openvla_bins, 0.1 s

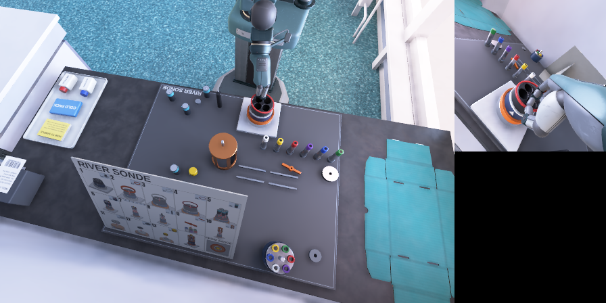R 116 -199 747, 2 44 90, -5 90 -44, 0, tips 17 38 107, 19 52 108, 7 44 64. Base. Camera 732, -2 -36 -93

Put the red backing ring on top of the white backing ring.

128 128 128 128 128 128 1 128 126 128 128 130 128 128 128 128 128 128 128
